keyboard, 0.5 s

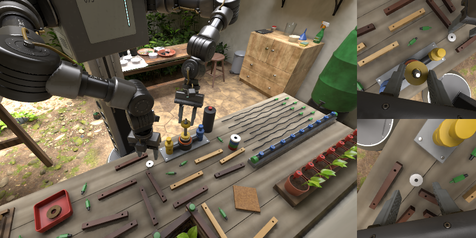R -123 551 396, 0 100 0, 98 0 -20, 58. L 33 463 502, -12 91 -40, -96 0 29, 40. Camera 627, 0 67 74, 100 0 0

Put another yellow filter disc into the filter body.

L> a1 f49 w1 x6
